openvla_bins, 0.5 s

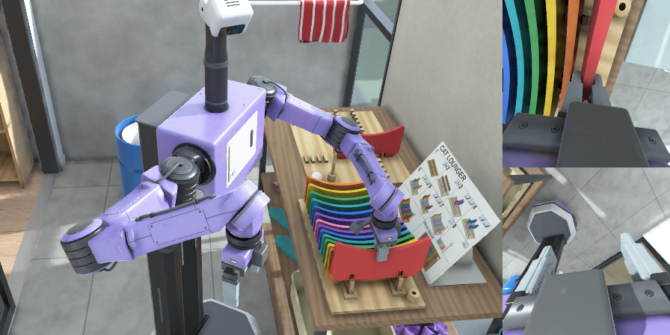R -19 237 1078, -3 81 59, -41 52 -75, 94. L 373 249 1512, 7 80 60, 12 59 -80, 15. Base. Camera 1244, 4 -81 -59

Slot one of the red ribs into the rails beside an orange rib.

128 128 128 128 128 128 255 128 138 132 128 128 128 19 128 128 128
